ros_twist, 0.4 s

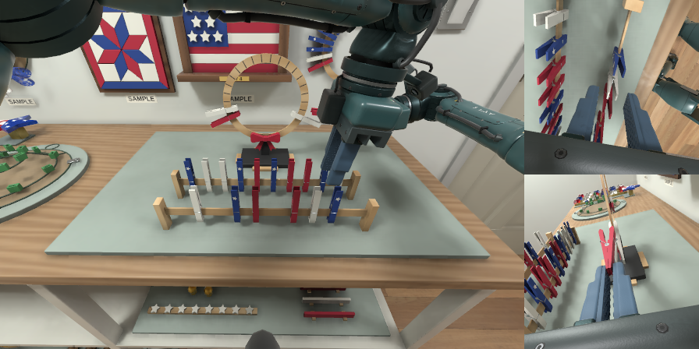R 612 -196 986, 1 99 -17, 100 -1 0, 6. L 388 -108 993, 0 13 -99, -100 1 0, 29. Base. Camera 116 0 1185, 80 0 -60, 0 -100 0

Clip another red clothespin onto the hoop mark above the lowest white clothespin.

right_twist: {linear: {x: 0.014, y: 0.003, z: -0.013}, angular: {x: 0.11, y: 0.00, z: 0.00}}
right_gripper: {position: 0.000}
left_twist: {linear: {x: -0.008, y: -0.019, z: -0.009}, angular: {x: 0.10, y: 0.00, z: 0.00}}
left_gripper: {position: 0.029}
cmd_vel: {linear: {x: 0.000, y: 0.000}, angular: {z: 0.000}}
